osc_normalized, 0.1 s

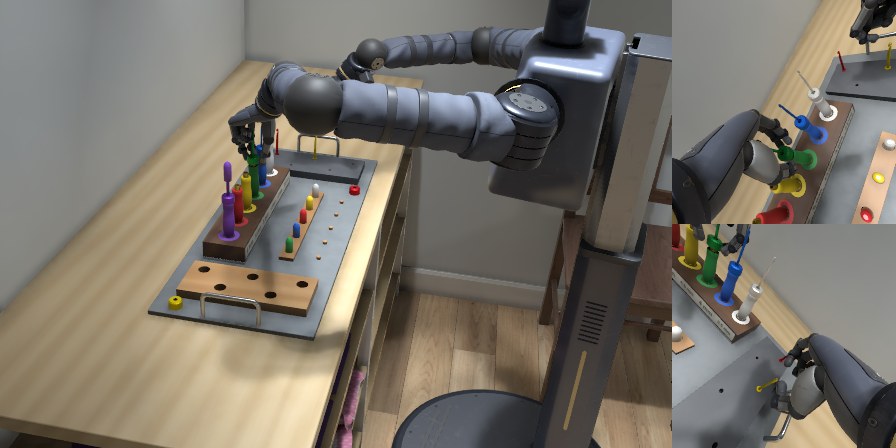R 596 -175 103, 11 6 -99, 87 47 12, 13, tips 17 27 106, 18 66 108, 6 44 74, -10 40 66, -21 39 59. L 609 94 143, 1 3 -100, -92 40 1, 25, tips 14 -25 124, 24 -65 125, 6 -66 126, -10 -43 56, -22 -42 51. Base. Camera -101 1437 854, 32 -81 -50, -92 -39 5

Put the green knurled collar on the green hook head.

[0.000, 0.000, 0.000, 0.000, 0.000, 0.000, 0.73, 0.000, 0.000, 0.000, 0.000, 0.000, 0.000, 0.000, 0.000, 0.000, 0.000, 0.000, 0.000, 0.000, 0.000, 0.000, 0.004, -0.002, 0.001, 0.001, 0.000, 0.300, 0.50, 0.000, 0.000, 0.000, 0.000, 0.000, 0.000, 0.000, 0.000, 0.000, 0.000, 0.000, 0.000, 0.000, 0.000, 0.000, 0.000, 0.000, 0.000]
